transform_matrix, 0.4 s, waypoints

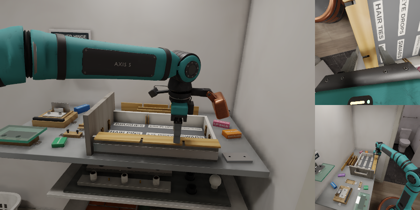R 460 -469 99, 8 1 -100, 100 5 8, 64. Base. Camera -139 -471 398, 94 11 -32, 13 -99 3
matrix: -0.053 0.995 0.080 0.460 0.999 0.053 0.009 -0.469 0.005 0.081 -0.997 0.099; gripper: 0.064
base: 0.000 0.000 0.000

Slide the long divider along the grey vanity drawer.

matrix: -0.051 0.850 0.524 0.444 0.999 0.042 0.028 -0.445 0.002 0.525 -0.851 0.142; gripper: 0.024
